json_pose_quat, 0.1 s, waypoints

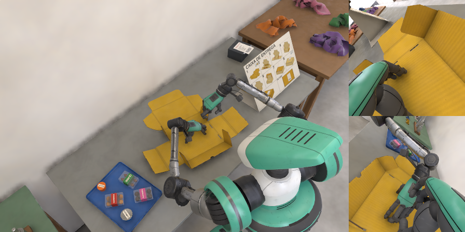R 530 -37 172, 0 6 -100, -1 100 6, 29, tips 15 16 107, 16 78 108, 7 44 75, -10 40 66, -22 39 59. L 551 45 14, 3 -2 -100, -3 100 -2, 96, tips 15 12 122, 22 -105 125, 4 -108 124, -13 -107 122, -28 -104 102. Base. Camera -263 486 1378, 58 -23 -78, -46 -89 -7
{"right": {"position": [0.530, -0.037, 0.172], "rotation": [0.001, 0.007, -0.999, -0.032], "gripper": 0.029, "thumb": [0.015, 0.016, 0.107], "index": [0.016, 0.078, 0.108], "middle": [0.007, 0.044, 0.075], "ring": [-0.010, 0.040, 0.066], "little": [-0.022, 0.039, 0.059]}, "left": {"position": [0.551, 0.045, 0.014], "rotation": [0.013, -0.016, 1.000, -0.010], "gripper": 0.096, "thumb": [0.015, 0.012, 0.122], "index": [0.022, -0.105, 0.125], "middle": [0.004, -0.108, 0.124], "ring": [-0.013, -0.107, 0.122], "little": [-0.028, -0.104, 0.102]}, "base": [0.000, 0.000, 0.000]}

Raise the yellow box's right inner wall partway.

{"right": {"position": [0.533, -0.036, 0.171], "rotation": [0.002, 0.007, -0.999, -0.032], "index": [0.016, 0.077, 0.108], "little": [-0.021, 0.039, 0.058]}, "left": {"position": [0.550, 0.050, -0.001], "rotation": [0.006, -0.015, 1.000, 0.002], "gripper": 0.088, "thumb": [0.014, 0.007, 0.123], "index": [0.021, -0.107, 0.124], "middle": [0.005, -0.087, 0.127], "ring": [-0.013, -0.107, 0.121], "little": [-0.028, -0.105, 0.102]}}
